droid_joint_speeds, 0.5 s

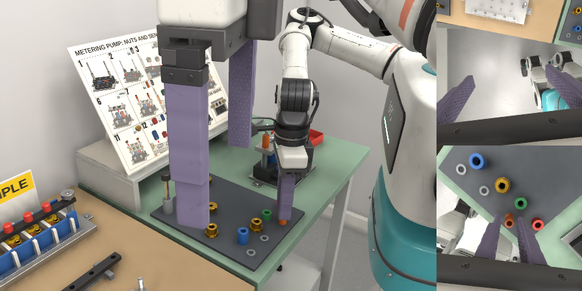R joints 104 25 -103 126 -83 77 82, 305 -61 46, -1 0 -100, 29 -96 -1, 28. L joints 162 55 -121 97 -47 115 -139, 330 320 366, 0 0 -100, 0 -100 0, 128. Torso joints 329. Base. Camera 240 609 549, 27 -84 -47, -95 -31 0

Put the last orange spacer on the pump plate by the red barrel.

[-0.04, -0.01, -0.04, 0.00, -0.07, -0.03, 0.01, 1.00, 0.00, 0.00, 0.00, 0.00, 0.00, 0.00, 0.00, 0.00, 0.000, 0.000, 0.000, 0.000]
